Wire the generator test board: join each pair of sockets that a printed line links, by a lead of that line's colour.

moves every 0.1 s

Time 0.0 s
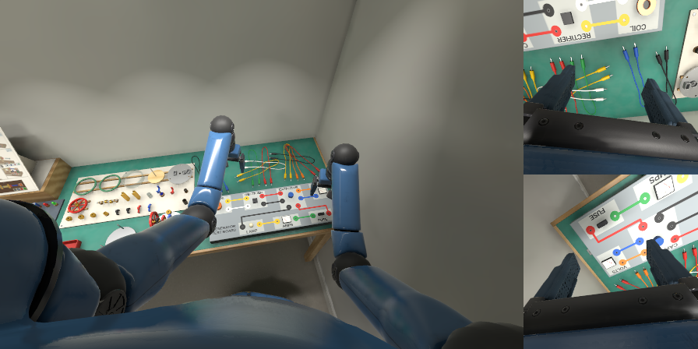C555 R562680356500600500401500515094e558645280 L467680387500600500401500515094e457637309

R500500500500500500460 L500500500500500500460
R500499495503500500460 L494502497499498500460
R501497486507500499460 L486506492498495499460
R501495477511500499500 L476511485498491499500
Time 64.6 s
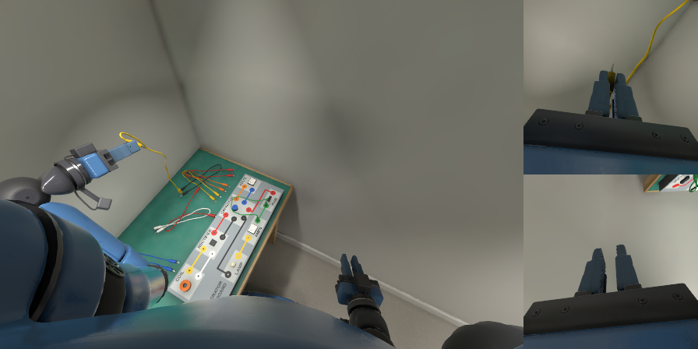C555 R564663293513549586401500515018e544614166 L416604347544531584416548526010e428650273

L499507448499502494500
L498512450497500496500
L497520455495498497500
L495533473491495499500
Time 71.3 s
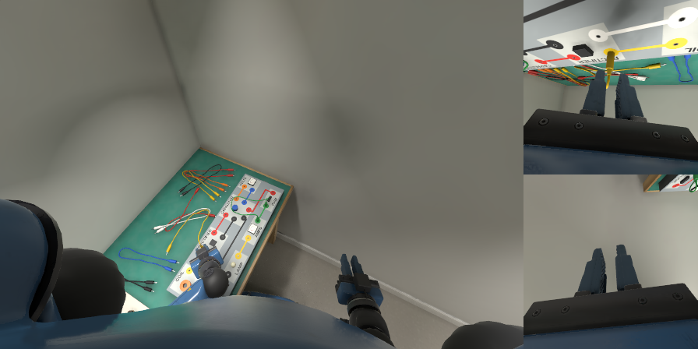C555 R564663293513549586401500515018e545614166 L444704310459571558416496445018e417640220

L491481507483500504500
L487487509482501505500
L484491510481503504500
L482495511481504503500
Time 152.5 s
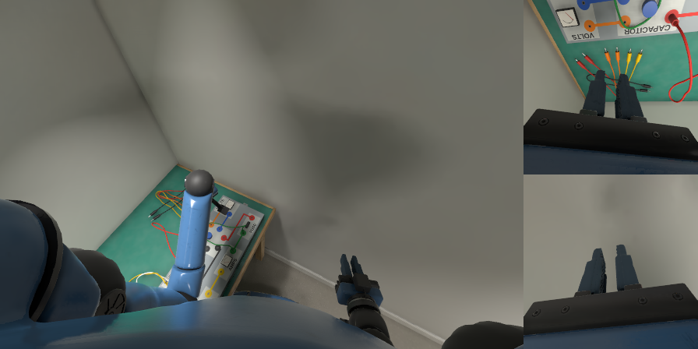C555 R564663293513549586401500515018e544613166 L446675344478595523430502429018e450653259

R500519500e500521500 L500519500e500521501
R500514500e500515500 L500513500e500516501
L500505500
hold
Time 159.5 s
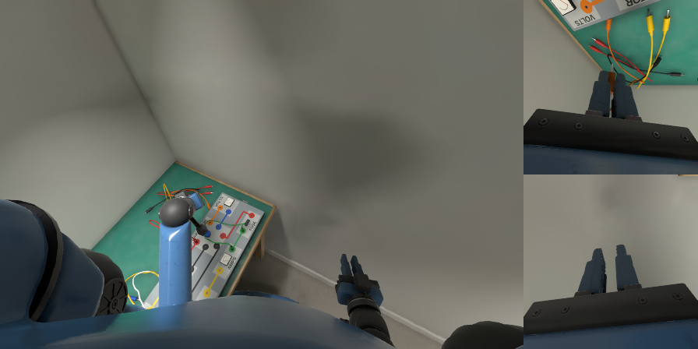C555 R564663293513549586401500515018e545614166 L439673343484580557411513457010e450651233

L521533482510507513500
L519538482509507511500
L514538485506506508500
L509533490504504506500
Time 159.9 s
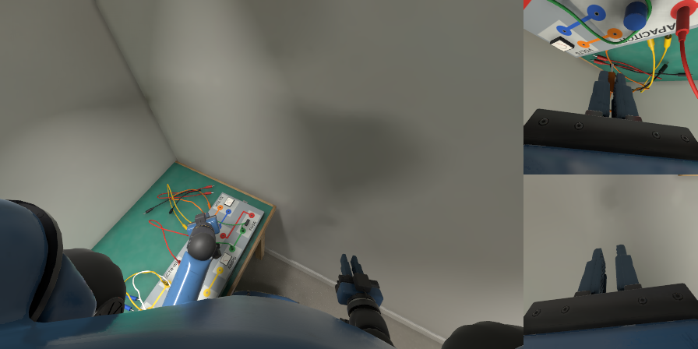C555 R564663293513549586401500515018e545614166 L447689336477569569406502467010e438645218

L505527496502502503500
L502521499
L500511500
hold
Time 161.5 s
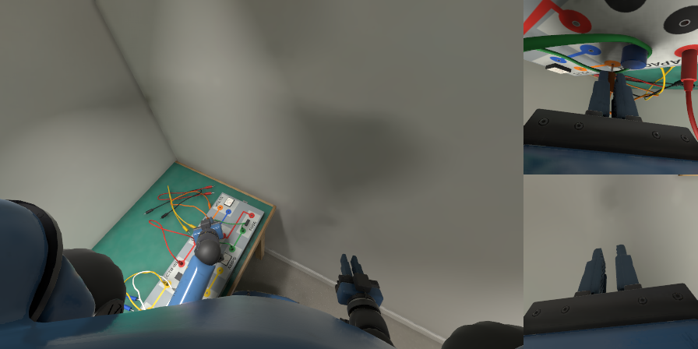C555 R564663293513549586401500515018e545614166 L448700337477567570405500469010e439646220

L500504500499500499500
hold
hold
hold
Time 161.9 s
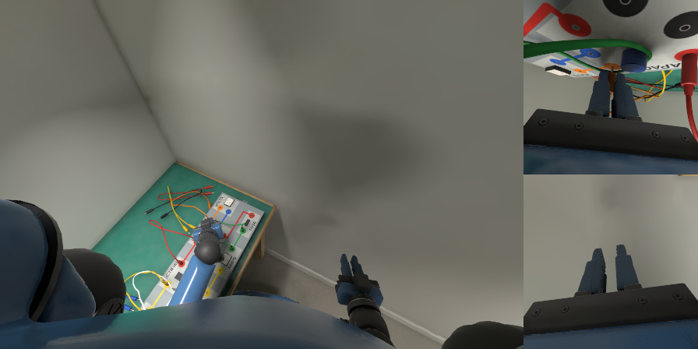C555 R564663293513549586401500515018e545614166 L448701337477568570405500469010e439646221

hold
L500497500
L500494500
L500494501501500501500
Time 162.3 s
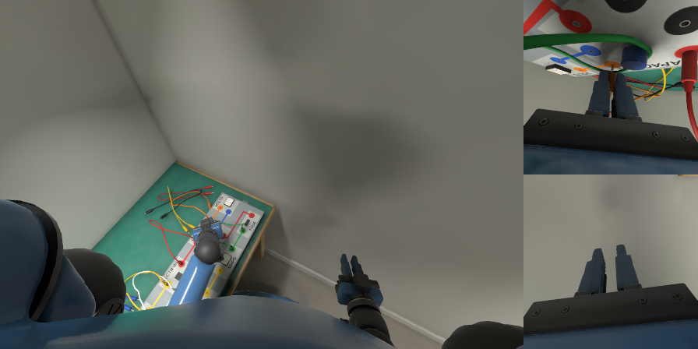C555 R564663293513549586401500515018e545614166 L448700337477568570405500469010e439646220

L499498503
L498500508
L498500512
L498500513
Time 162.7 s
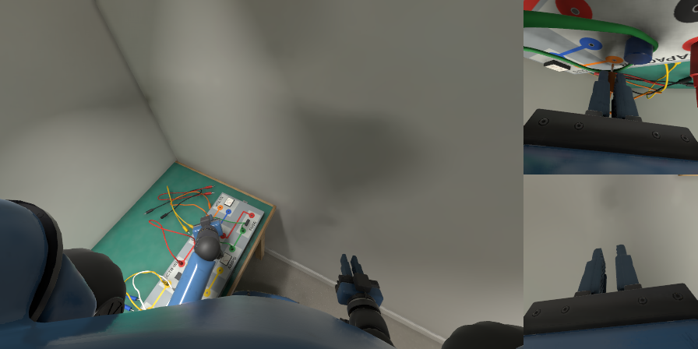C555 R564663293513549586401500515018e545614166 L447699341477567570405500469010e441647223

L497500511
L498499507
L500499502
L502499493
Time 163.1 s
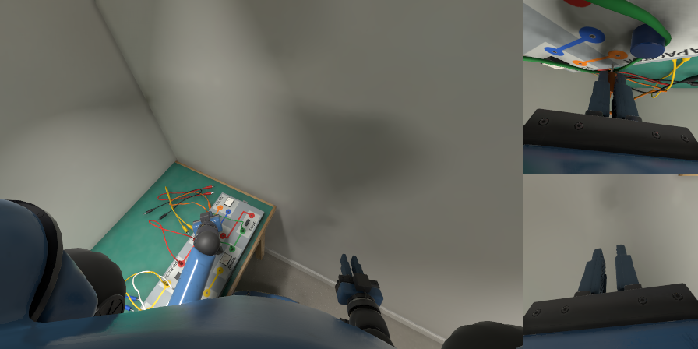C555 R564663293513549586401500515018e545614166 L446699343477567570405500469010e442648225

L503499486
L503498486
L502497488
L501498493
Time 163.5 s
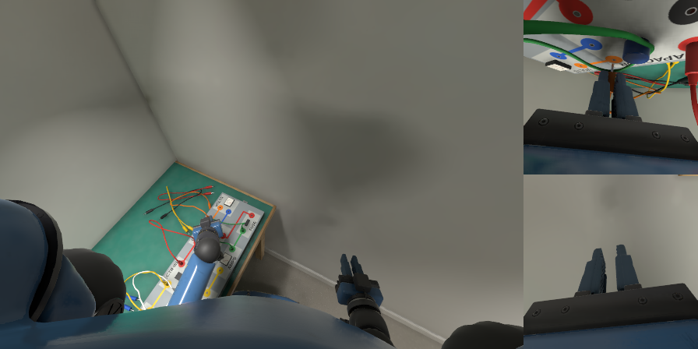C555 R564663293513549586401500515018e545614166 L447698338477567570405500469010e439646221

hold
hold
L500501500
L501503500
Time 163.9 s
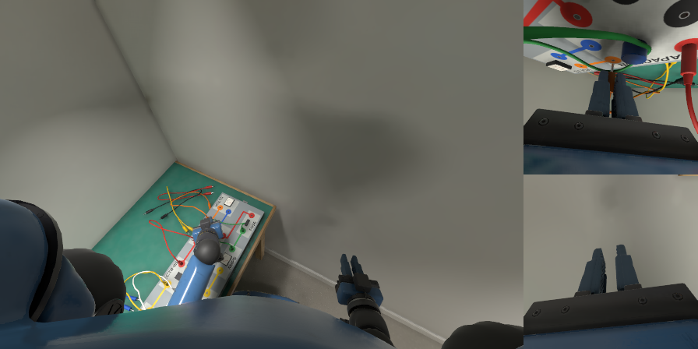C555 R564663293513549586401500515018e545614166 L447699337477567570405500469010e439646220

L501504500500499499500
L500504500
L500505499499500500500
L500505500
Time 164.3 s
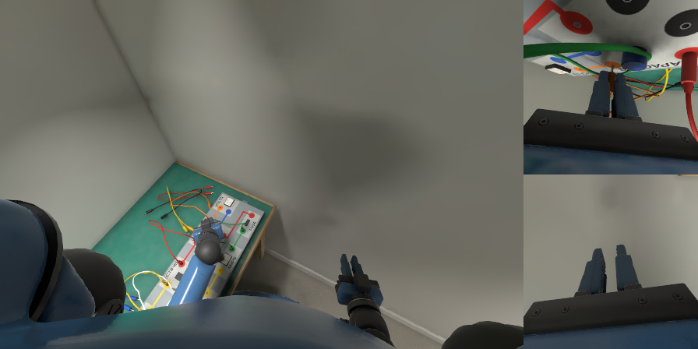C555 R564663293513549586401500515018e545614166 L448700337477568570405500468010e439646221

hold
hold
hold
L500506500
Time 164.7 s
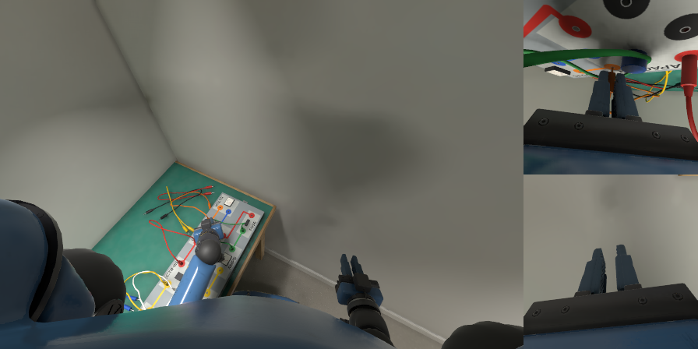C555 R564663293513549586401500515018e545614166 L448701337477568570405500468010e439646221

L500510500
L500510500498500499500
L500510500496500498500
L500508500498500499500
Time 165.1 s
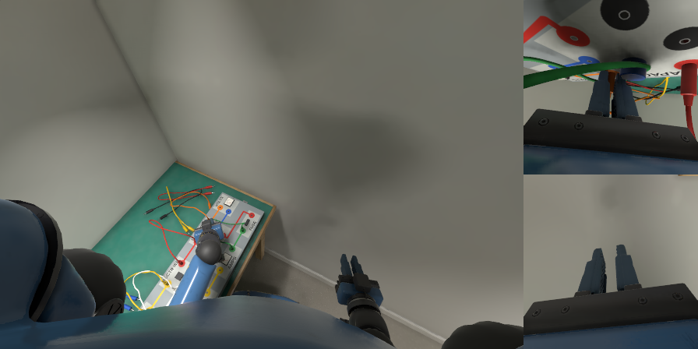C555 R564663294513549586401500515018e545614167 L447703338477568569405500468010e439646222

L500508500500500500500
L500504500
L500501499
L500500499
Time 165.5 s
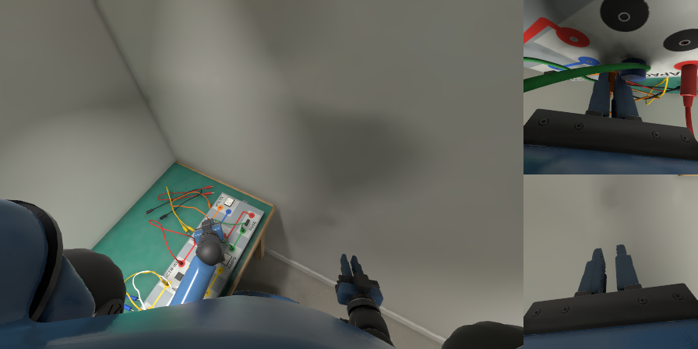C555 R564663293513549586401500515018e545614166 L448703337477568570405500468010e439646221

L500500500500500500500
hold
hold
L500500500499500500510
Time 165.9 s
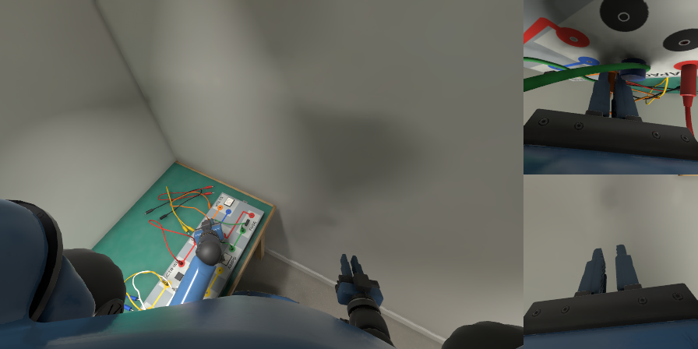C555 R564663293513549586401500515018e545614166 L448703337477568570405500468010e439646221

L500500500499500500508
hold
hold
L501498499
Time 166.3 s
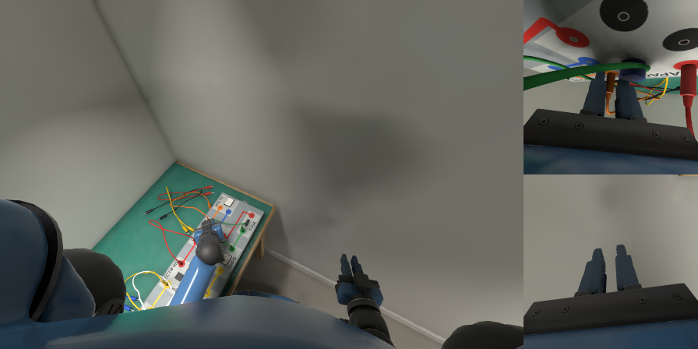C555 R564663293513549586401500515018e545614166 L448703337477568569405500468018e439646221

L502489494
L503479490
L502471495496499498500
L499466505491497496500
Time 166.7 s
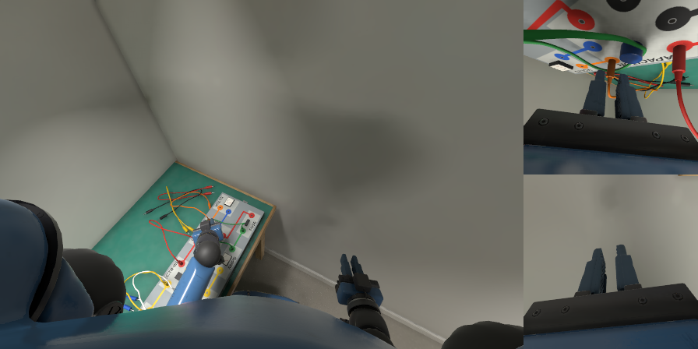C555 R564663293513549586401500515018e545614166 L449695334477570568405501468018e437645219

L496472515487496495500
L494483521485497494500
L493491524484497493500
L492497524483498493500
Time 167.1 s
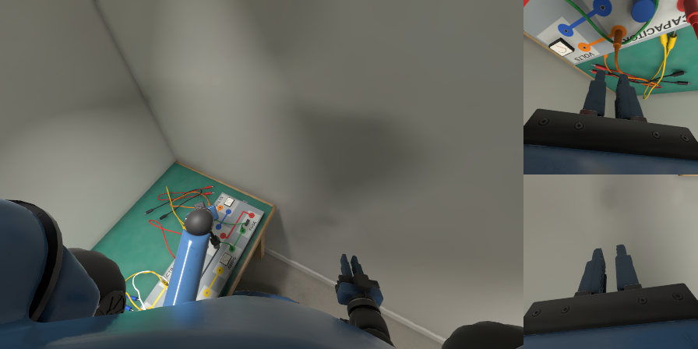C555 R564663293513549586401500515018e545614166 L446686342482585550407502463018e447651235

L491501523483498493500
L490502523484498492500
L490504523484498492500
L490506523484498492500
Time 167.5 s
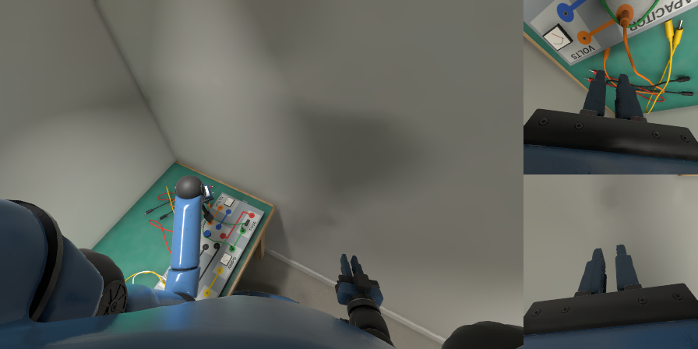C555 R564663293513549586401500515018e545614166 L442687353492596527408503460018e450654260

L491507522484499492500
L491507522484499492500
L491508521484498493500
L491508520484498493500
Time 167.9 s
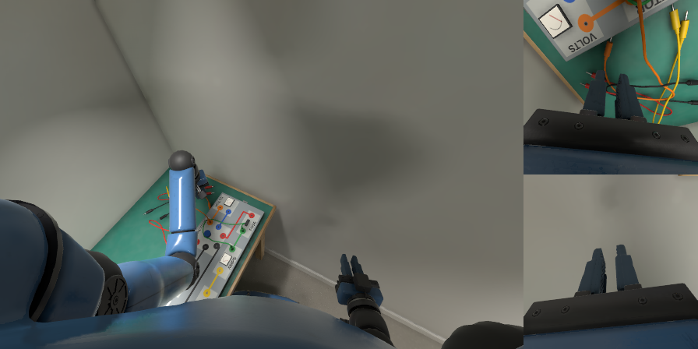C555 R564663293513549586401500515018e545614166 L438691362503600502410504457018e446650284

L493508518484499493500
L494509516484499493500
L496509513484498493500
L498509508484498493500
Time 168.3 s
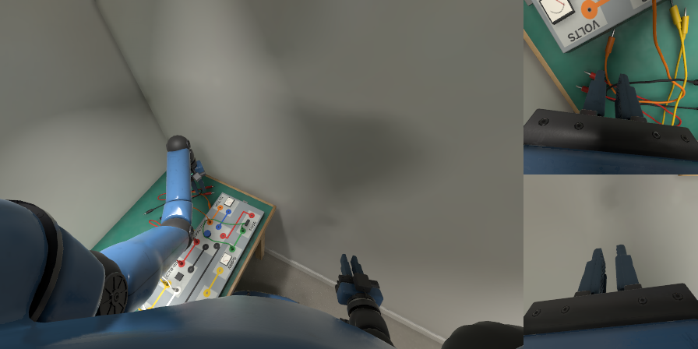C555 R564663293513549586401500515018e545614166 L435695370515596478411503454018e441640304

L501509501484499493500
L505508496485500494500
L508507491487500495500
L509507489490499496500
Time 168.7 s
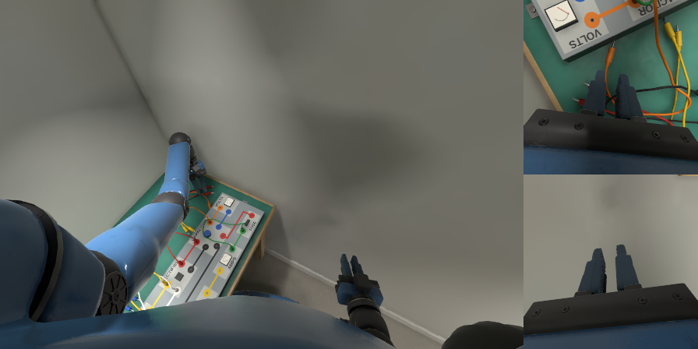C555 R564663293513549586401500515018e545614166 L436698369523588459412501453018e438630317

L506505492494499498500
L502502497498500499500
hold
hold
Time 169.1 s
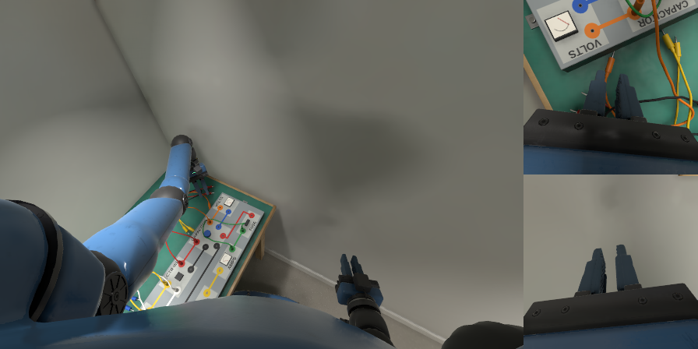C555 R564663293513549586401500515018e545614166 L438700367526584452412500452018e438628319

hold
hold
R500502500 L500502500e500503500
R500508500e497509501 L500508500e500509500
R500515500e497516500 L500514500e500516500
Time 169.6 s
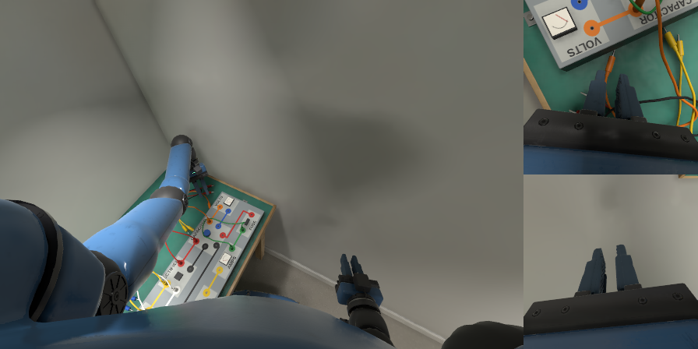C555 R564663293513549586401500515018e545614166 L438700367526584452412500452018e437627319

R500517500e499518500 L499516500e500518500
R500512500e500514500 L499513500e500514500
R500505500
hold
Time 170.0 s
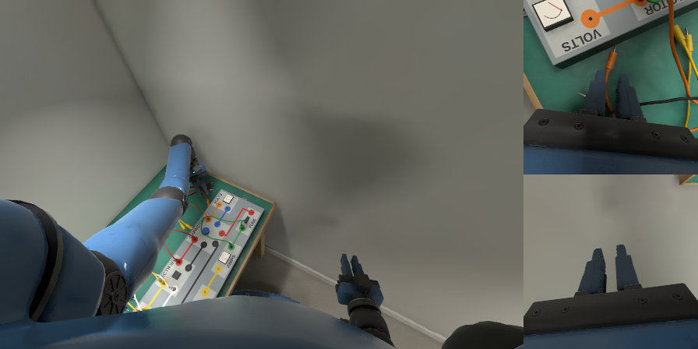C555 R564663293513549586401500515018e544614166 L438700367526584452412500452018e437629319

hold
L501500500
hold
L501501498499500500500
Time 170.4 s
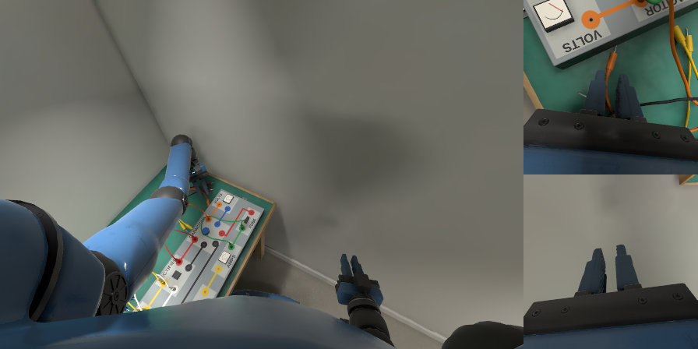C555 R564663293513549586401500515018e545614166 L438700367526584452412500452018e437628319

L504506491496500498500
L507511485494500497500
L507512485495500497500
L506511488
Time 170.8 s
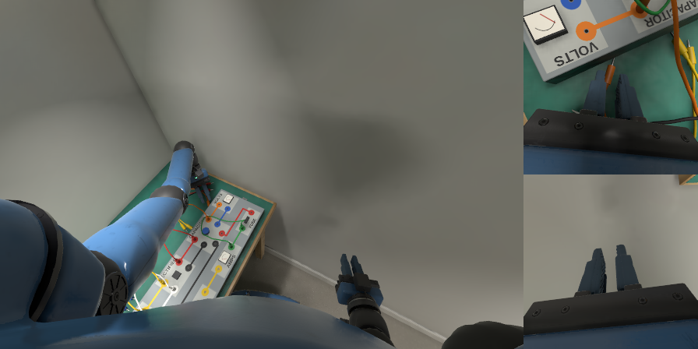C555 R564663293513549586401500515018e545614166 L441704361529579446412500452018e438628320

L504508492
L502505495
L501502498
hold
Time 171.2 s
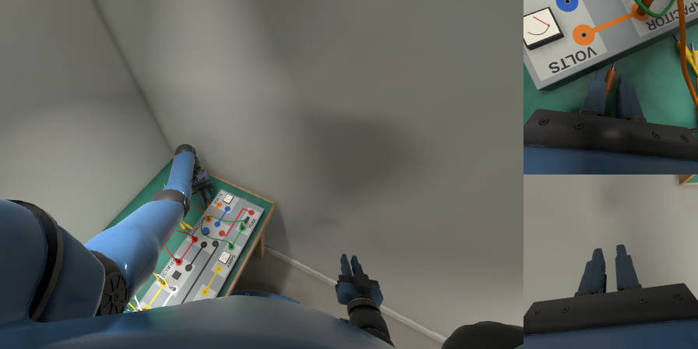C555 R564663293513549586401500515018e545614166 L442706359529579446412500452018e438630318

L500501499499500500482
hold
hold
hold
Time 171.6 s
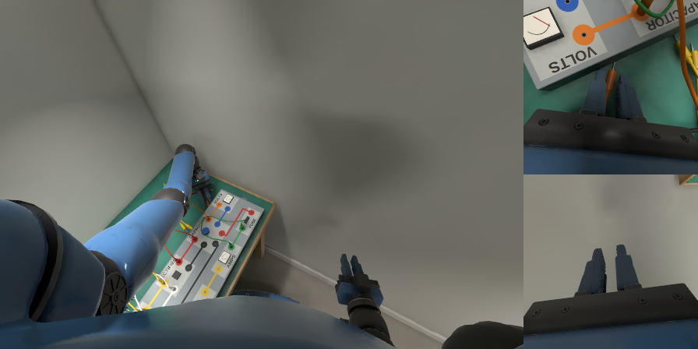C555 R564663293513549586401500515018e544615166 L442706359529579446412500452015e438629318

hold
hold
L501501499500500500500
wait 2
L496493509503500501500
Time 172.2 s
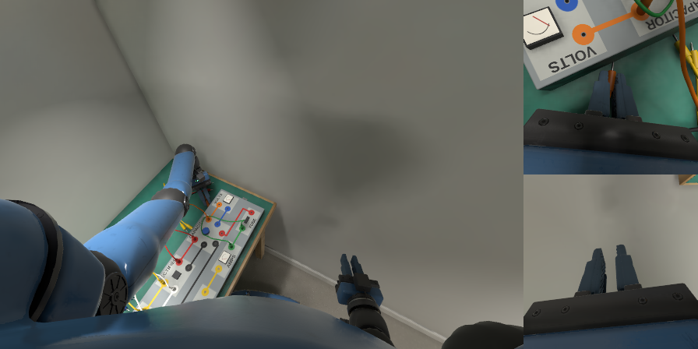C555 R564663293513549586401500515018e545614166 L442706359529579446412500453010e438629318

L491486519506500503500
L488479525511499504500
L490477525515497503500
L495480519517497504500
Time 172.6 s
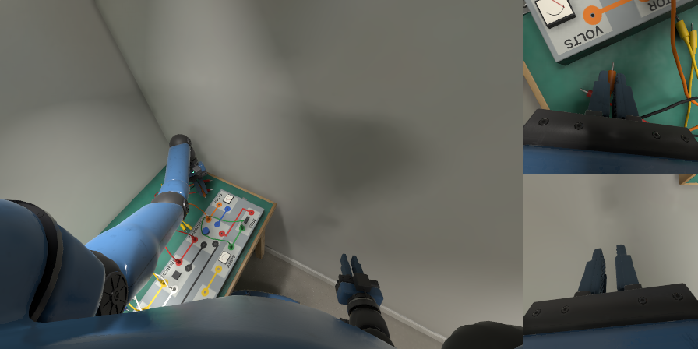C555 R564663293513549586401500515018e544614166 L437698369526588460413503451010e438632315

L501483513517498506500
L506487506517500507500
L508489501517500508500
L509491496516500508500
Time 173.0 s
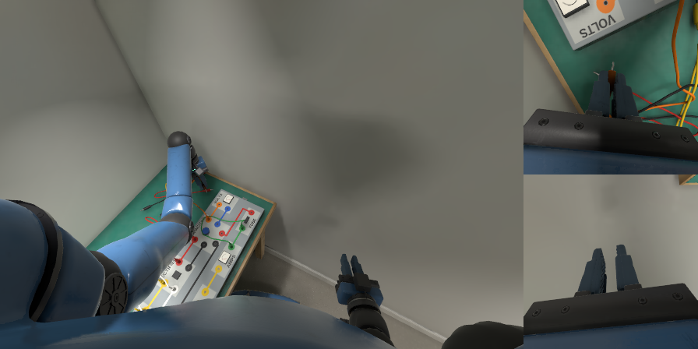C555 R564663293513549586401500515018e545615166 L439692372517597485413507451010e442641303

L509491494516500509500
L510492492517500509500
L510492490517501509500
L510493489516501509500
